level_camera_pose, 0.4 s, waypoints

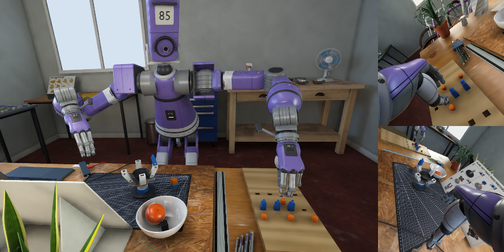R -408 308 711, -1 100 0, 63 1 -77, 96, tips 15 -12 123, 21 106 124, 4 106 125, -13 107 122. L 269 384 521, 0 100 0, 16 0 99, 30, tips 15 -25 125, 24 -69 126, 6 -69 125, -10 -40 66. Base. Camera 479, -1 32 95, 100 4 0
R398577428499600500563501423096t500500500i500500500m500500500r500500500 L567596380500600500516500599030t500500500i500500500m500500500r500500500 B500500500

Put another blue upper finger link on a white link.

L575599378500600500510500600030t499500500m500501500
